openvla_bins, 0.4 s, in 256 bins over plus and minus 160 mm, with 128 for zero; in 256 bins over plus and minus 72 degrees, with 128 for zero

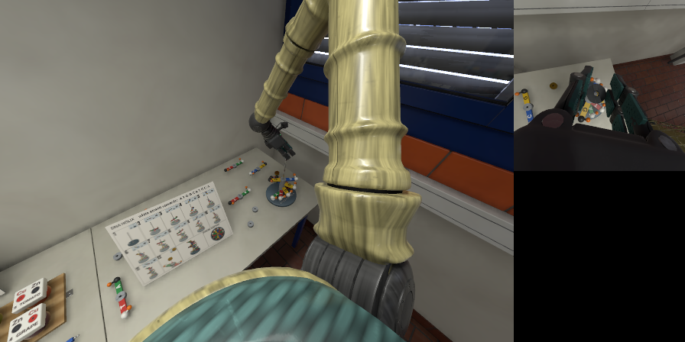R 154 -94 848, 62 47 62, 20 68 -71, 33. Base. Head -42 43. Camera 841, 0 -73 -68

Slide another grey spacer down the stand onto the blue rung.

128 133 133 128 128 128 0 128 128 128 128 128
